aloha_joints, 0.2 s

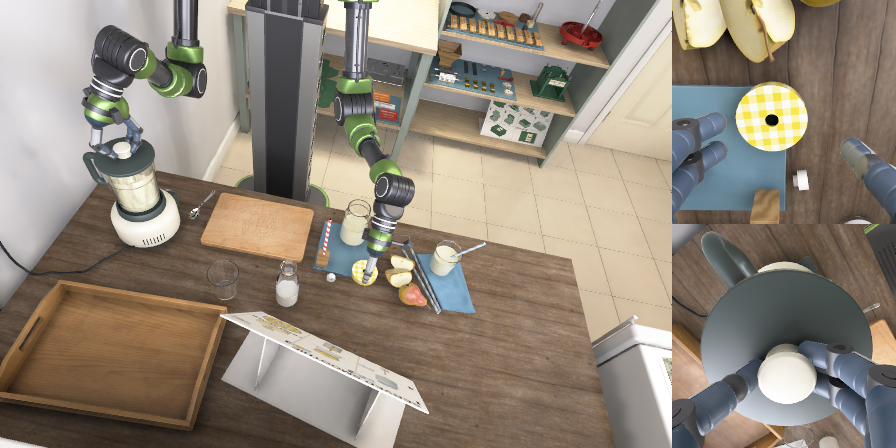R joints -1 17 120 -20 -100 -159, 550 -245 299, 0 0 -100, -87 50 0, 22, tips 0 -20 144, 12 18 145, -12 20 145. L joints 24 14 86 21 -65 147, 583 400 87, 0 -1 -100, 99 -11 0, 83, tips 0 51 146, 12 -49 146, -12 -49 147. Torso joints 666. Base. Camera 1220 289 1010, -63 0 -78, -15 98 12
[0.414, 0.240, 1.495, 0.372, -1.133, 2.565, 0.66, 0.000, 0.051, 0.146, 0.012, -0.049, 0.146, -0.012, -0.049, 0.147, -0.026, 0.290, 2.098, -0.346, -1.752, -2.767, 0.18, 0.000, -0.020, 0.144, 0.012, 0.018, 0.145, -0.012, 0.020, 0.145, 0.666, 0.000, 0.000, 0.000]

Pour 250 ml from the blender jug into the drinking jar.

[0.413, 0.241, 1.495, 0.371, -1.133, 2.565, 0.66, 0.000, 0.051, 0.146, 0.012, -0.049, 0.147, -0.012, -0.050, 0.147, -0.028, 0.291, 2.100, -0.349, -1.754, -2.768, 0.06, 0.000, 0.011, 0.127, 0.012, -0.006, 0.135, -0.012, -0.005, 0.135, 0.666, 0.000, 0.000, 0.000]
